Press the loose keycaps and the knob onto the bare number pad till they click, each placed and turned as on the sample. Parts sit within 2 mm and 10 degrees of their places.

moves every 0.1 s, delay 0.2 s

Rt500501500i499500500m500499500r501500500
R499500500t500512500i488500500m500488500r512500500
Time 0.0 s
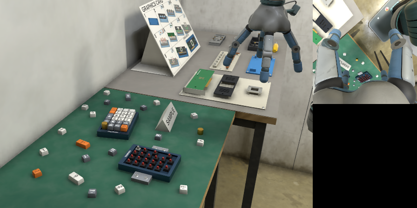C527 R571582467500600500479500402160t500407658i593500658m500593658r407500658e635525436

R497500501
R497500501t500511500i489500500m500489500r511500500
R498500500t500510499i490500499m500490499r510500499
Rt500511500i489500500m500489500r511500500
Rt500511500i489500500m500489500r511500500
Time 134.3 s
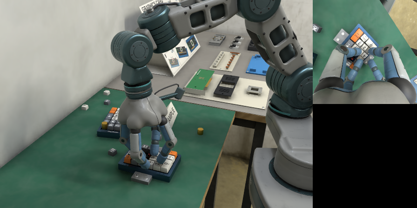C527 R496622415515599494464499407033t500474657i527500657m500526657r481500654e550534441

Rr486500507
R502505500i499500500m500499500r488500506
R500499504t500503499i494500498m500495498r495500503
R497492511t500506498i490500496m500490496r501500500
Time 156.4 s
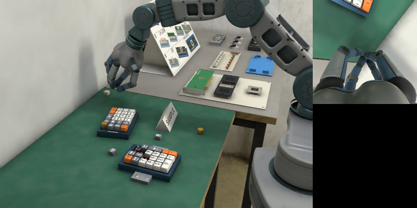C527 R465617513457589516432456559021t500478657i508500659m500519657r492500658e556545471

R492508521492518513500t500505500m500495500
R494509513495511508500t500505500m500494500
R497506505498505504500t500505500m500494499
Rt500506500m500493499
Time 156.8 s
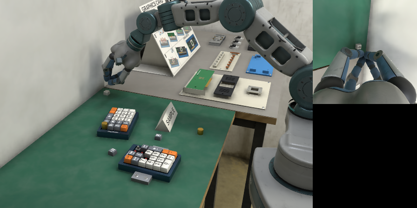C527 R459620528445581521468456584012t500484658i509500659m500515658r492500659e555550478

R500500500500500501500t500507500m500492499
Rt500508499
Rt500506497i494500497m500492496r506500497
R499501499t500508496i491500496m500489495r508500496
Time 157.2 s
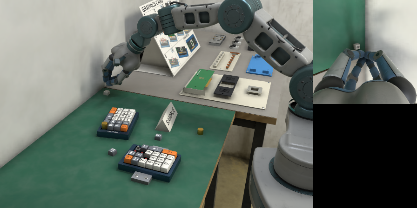C527 R458621529443579522473456586008t500487659i509500659m500513660r491500659e555551478

R496507494i492500496
R492512489i492500496m500489495r508500496
R492510489e496507495
R495506492
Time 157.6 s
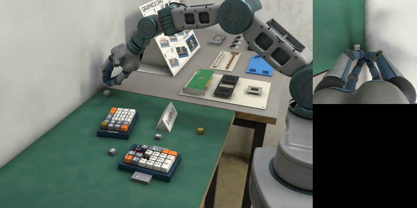C527 R457622528443579522473457586006t500488659i509500659m500513660r492500659e554552478

R499505497m500490495r507500496
R499506499t500507497
R502506497i493500496
R506505495t500507496i491500495m500488494r509500495
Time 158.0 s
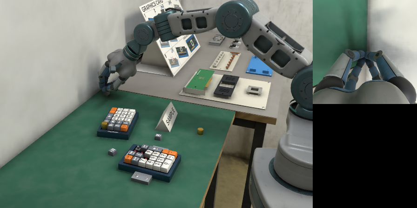C527 R455625525442579522473456586005t500488659i509500659m500513660r492500659e553554477

R511505491t500509494i487500492m500484491r513500492
R515505487t500510494i485500491m500483490r514500491
R517504485t500504497i494500496m500491495r506500496
R516504486t500504498
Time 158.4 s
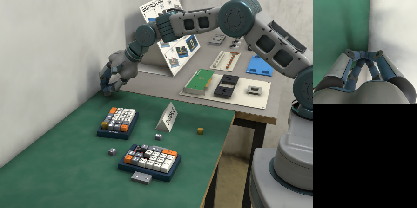C527 R457626523442578523474456586004t500489658i508500659m500512660r492500658e555552475

R513504489t500504498r505500497
R509504492t500505498i492500496m500490495r507500496
R505502496t500508496i488500493m500485492r512500493
R502499498t500508495i487500492m500484491r513500492
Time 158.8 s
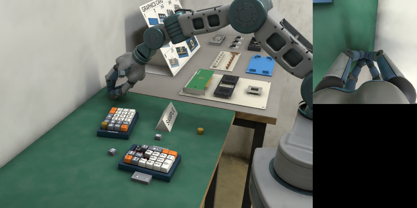C527 R463626518442578523474456586005t500488658i509500658m500512660r491500658e560549471

R501495500t500502497i495500495m500492494r505500496
R500492500t500491499i510500499m500506497r490500499
R500493500500499498500t500484500i519500500m500515499r480500500
R499496500501496494500t500484501i519500501m500515500r480500501
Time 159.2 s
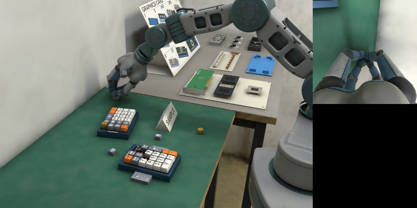C527 R464626517443579522473456586005t500488658i508500658m500512659r492500657e561547471

R499498500503489487500t500490501i513500501r487500501
R499498501503483480500t500497500m500505500
R498499501502475474500t500501500i501500500m500501500r499500500
R497501501501470470500r501500500
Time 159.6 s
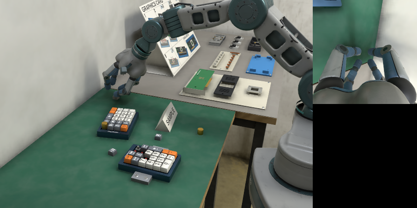C527 R464623517449584520462458582036t500471658i526500657m500526658r473500657e558547472

R497501501499469470500t500502500i499500500m500499500e445522515
R497501500497472474500
R498501500497479481500i499500500
R499501499497487488500t500501500r501500500
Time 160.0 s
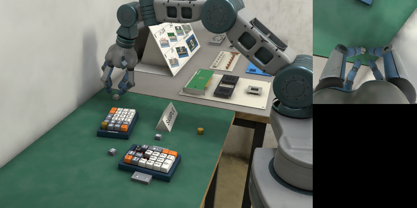C527 R464623517481598506420481557036t500472658i527500658m500527658r473500657e540552478

R500500499498494494500i499500500
R500500500500498498500t500501500m500499500r501500500
hold
hold
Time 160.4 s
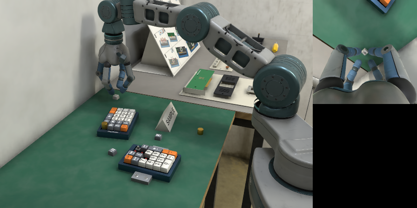C527 R464623516499600500408500538034t500474658i526500657m500526658r474500657e527558480

R500511499500503500500m500499500
R501520498500505500500t500503499i495500498m500494498r505500498
R501517498t500505500i495500500m500495500r505500500
R500508499i490500500m500495500r509500500
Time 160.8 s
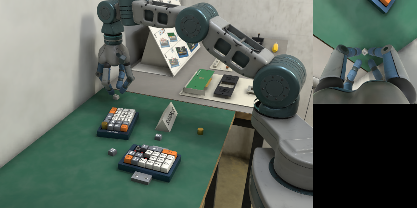C527 R465625516500600500408500539032t500474657i526500657m500526658r474500657e527558480

Rt500504501i497500501m500496501r503500501
Rt500505500i496500500m500495500r504500500
Rt500505500i497500500r503500500
Rt500503498i494500498m500495498r505500498
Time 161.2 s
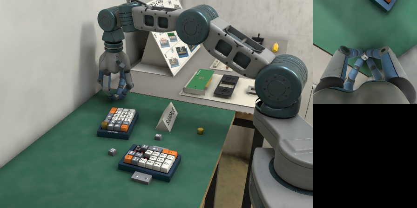C527 R465630516500600500409500542022t500479658i519500657m500520658r481500657e527559480

Rt500505497i489500496m500491496r510500496
Rt500507496i487500494m500488494r513500494
hold
Rm500490495
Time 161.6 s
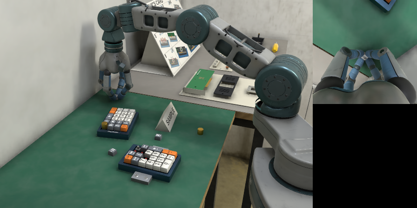C527 R465630516500600500409500542014t500483656i516500657m500516657r484500657e527559480

R500498500
R501490498t500505498
R502481494
R505473483e510487491
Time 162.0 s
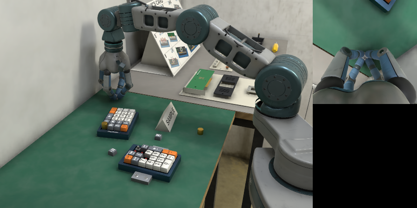C527 R465629516500600500409500542012t500484656i515500657m500515657r485500657e527559480

R508471471
R514480456500499499500
R517491444
R518498439499499500500
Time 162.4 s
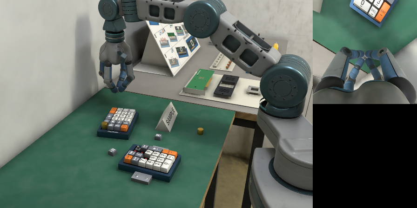C527 R467618507499600501409499542012t500484656i515500657m500515657r485500657e531553476

R519499439499499500500
R519500439e524485474
R518500438499499499500e523488474
R518500438e520487475
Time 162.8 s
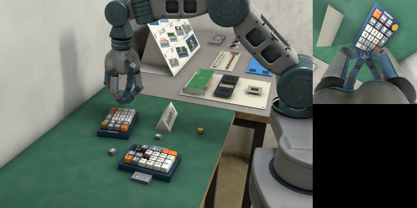C527 R475617481500600501408499540012t500484656i515500657m500515657r485500657e543543463

R518500439499498500500e519488476
R518500439
R518500439
R517500442499499499500
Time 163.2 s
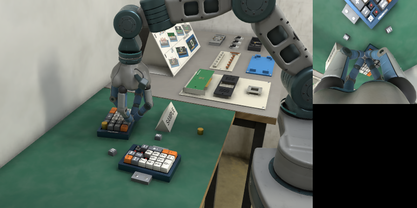C527 R483617454499600501408499538012t500484656i515500657m500515657r485500657e553537452

R516501447
R513502456499499499500
R510505465e504501488
R507507476500499500500
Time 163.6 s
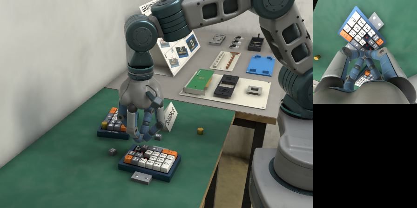C527 R491618430500600501407500537012t500484656i515500657m500515657r485500657e559533443

R505508485500499500500
R502506493
hold
R500500500499500500500
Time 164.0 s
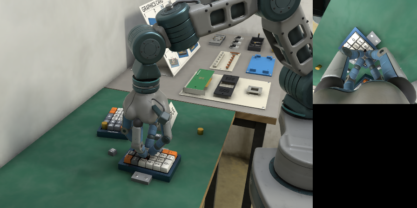C527 R494621421500600501407500536012t500484656i515500657m500515657r485500657e560533439

hold
hold
R500501501t500503499i491499496m500493497r509499496
R500502501t500501500i497500499m500498499r503500499
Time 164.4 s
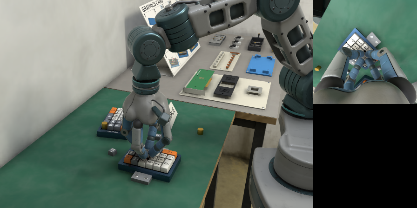C527 R494621420500600500407500536012t500484656i515500657m500515657r485500657e560533439

Rt500499500i501500500m500501500r499500500
Rt500497500i503500500m500503500r497500500
R500499500t500496500i504500500m500504500r496500500
R500498499t500500499i500500499m500500499r500500499
